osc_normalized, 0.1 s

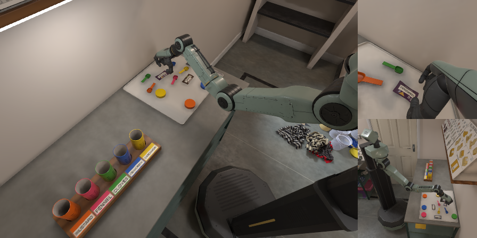R 776 309 45, 0 1 -100, 88 47 1, 29, tips 22 23 128, 22 90 130, 8 52 90, -13 48 80. Base. Camera -76 526 822, 52 -20 -83, -31 -95 4

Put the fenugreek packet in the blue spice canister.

[0.001, -0.001, -0.044, 0.000, 0.000, 0.000, 0.50, 0.000, 0.000, 0.000, 0.000, 0.000, 0.000, 0.000, 0.000, 0.000, 0.000, 0.000, 0.000, 0.000, 0.000, 0.000]
